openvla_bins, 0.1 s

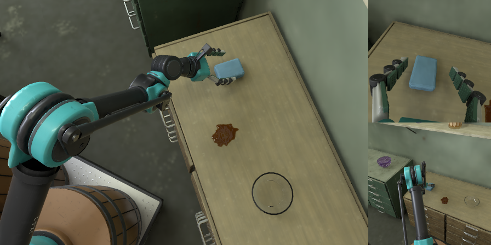R 151 -199 993, 80 -13 59, 32 92 -22, 94. Camera 1626, -1 -23 -97

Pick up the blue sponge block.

130 128 137 128 127 126 207
